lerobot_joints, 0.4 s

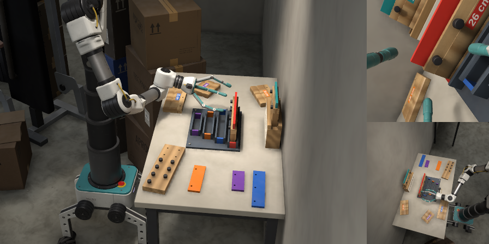R joints 26 25 -81 93 -50 -71 -77, 599 -16 108, 97 -2 -24, -24 3 -97, 109, tips 0 -56 200, 61 37 199, -48 28 200. Torso joints 521. Base. Camera 669 -2069 1381, -10 82 -57, 99 13 0
{"j1.pos": 25.6, "j2.pos": 24.8, "j3.pos": -81.0, "j4.pos": 93.4, "j5.pos": -49.9, "j6.pos": -70.8, "j7.pos": -77.4, "grip.pos": 62, "thumb_x.pos": 0.0, "thumb_y.pos": -55.9, "thumb_z.pos": 200.0, "index_x.pos": 60.9, "index_y.pos": 37.5, "index_z.pos": 199.4, "middle_x.pos": -48.1, "middle_y.pos": 27.7, "middle_z.pos": 199.8, "t1.pos": 521.1, "forward.pos": 0.0, "left.pos": 0.0, "turn_left.pos": 0.0}

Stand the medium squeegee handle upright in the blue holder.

{"j1.pos": 25.6, "j2.pos": 13.9, "j3.pos": -66.0, "j4.pos": 107.6, "j5.pos": -13.1, "j6.pos": -95.3, "j7.pos": -93.7, "grip.pos": 83, "thumb_x.pos": 0.0, "thumb_y.pos": -79.4, "thumb_z.pos": 199.5, "index_x.pos": 69.1, "index_y.pos": 39.9, "index_z.pos": 199.3, "middle_x.pos": -68.5, "middle_y.pos": 40.0, "middle_z.pos": 199.4, "t1.pos": 521.0, "forward.pos": -0.2, "left.pos": 0.1, "turn_left.pos": 0.0}
